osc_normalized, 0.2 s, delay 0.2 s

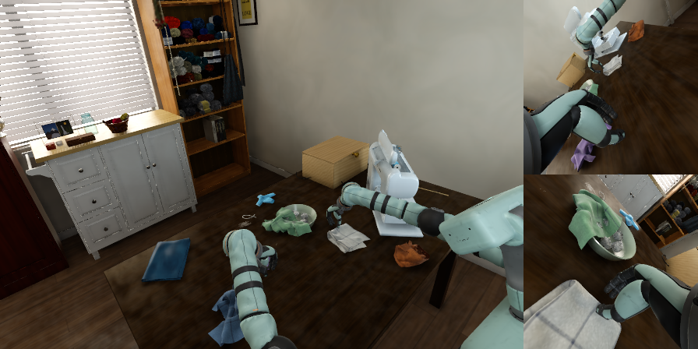R 802 -159 34, -14 -1 -99, 99 4 -14, 22, tips 13 22 104, 18 57 106, 3 57 105. L 669 270 142, 0 0 -100, -35 94 0, 20, tips 13 -23 104, 17 -56 105, 3 -55 105. Base. Camera 84 600 845, 77 -44 -47, -54 -84 -8

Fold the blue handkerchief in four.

[0.000, 0.000, 0.000, 0.000, 0.000, 0.000, 0.45, 0.000, 0.000, 0.000, 0.000, 0.000, 0.000, 0.000, 0.000, 0.000, 0.000, 0.000, 0.000, 0.000, 0.000, 0.000, 0.49, 0.000, 0.000, 0.000, 0.000, 0.000, 0.000, 0.000, 0.000, 0.000, 0.000, 0.000, 0.000]
